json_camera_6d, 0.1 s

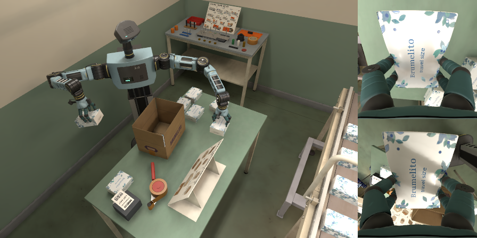R -554 -19 1446, 21 77 60, 10 -63 77, 71, tips 18 -41 131, 19 46 131, -19 46 131, -19 -45 131. L 296 18 1626, 7 71 70, -88 -29 37, 67, tips 18 40 131, 19 -43 131, -19 -43 131, -19 43 131. Base. Camera 1338, -6 -70 -72
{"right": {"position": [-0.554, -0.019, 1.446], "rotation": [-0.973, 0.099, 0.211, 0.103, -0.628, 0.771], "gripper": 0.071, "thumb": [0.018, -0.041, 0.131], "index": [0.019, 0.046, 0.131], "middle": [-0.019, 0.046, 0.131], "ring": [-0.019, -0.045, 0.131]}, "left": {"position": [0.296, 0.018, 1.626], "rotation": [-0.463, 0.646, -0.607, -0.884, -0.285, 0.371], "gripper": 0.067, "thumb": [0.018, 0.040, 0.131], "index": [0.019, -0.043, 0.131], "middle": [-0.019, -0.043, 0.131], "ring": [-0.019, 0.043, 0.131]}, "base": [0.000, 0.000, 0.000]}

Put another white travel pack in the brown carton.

{"right": {"position": [-0.554, -0.019, 1.446], "rotation": [-0.972, 0.100, 0.212, 0.104, -0.627, 0.772], "gripper": 0.056, "thumb": [0.018, -0.038, 0.131], "index": [0.019, 0.040, 0.131], "middle": [-0.019, 0.041, 0.131], "ring": [-0.019, -0.040, 0.131]}, "left": {"position": [0.254, -0.012, 1.573], "rotation": [-0.547, 0.598, -0.586, -0.835, -0.344, 0.429], "gripper": 0.053, "thumb": [0.018, 0.037, 0.131], "index": [0.019, -0.038, 0.131], "middle": [-0.019, -0.037, 0.131], "ring": [-0.019, 0.038, 0.131]}, "base": [0.000, 0.000, 0.000]}
